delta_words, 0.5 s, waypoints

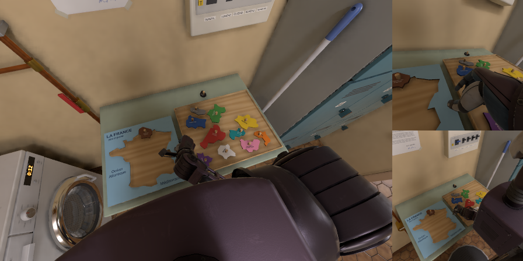R -79 593 233, -46 86 21, 43 1 90, 13, tips 13 21 105, 13 57 105, 5 36 62, -8 34 55, -18 33 50. Camera 1545, 0 89 45, 100 0 0

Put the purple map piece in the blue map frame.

R right 130 down 16 near 71 cw 10 close 1t500500500i500500500m500500500r500500500l500500500
